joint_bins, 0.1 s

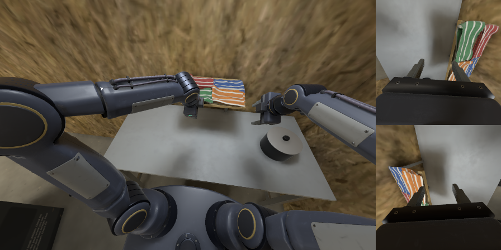R joints 6 -1 11 108 -18 44 -83, 466 -233 380, 50 13 -86, -86 0 -51, 71. L joints -34 15 2 105 -38 47 -38, 465 34 380, 51 -13 -85, 86 0 51, 71. Torso joints 584. Base. Head 8 52. Camera 47 10 791, 61 9 -79, 14 -99 0

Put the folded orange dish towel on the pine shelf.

129 125 127 131 130 129 125 181 132 121 127 133 131 129 122 182 128 128 128 128 128 128
